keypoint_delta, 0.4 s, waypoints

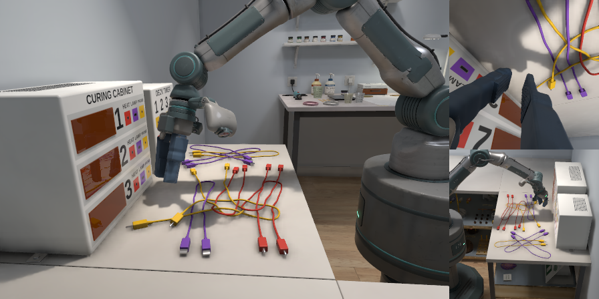R -133 249 599, -20 92 -34, 70 -11 -71, 22. Base. Camera 314, -1 30 96, 100 3 0

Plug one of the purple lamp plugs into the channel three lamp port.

R504496599518501478553500500 B500500500
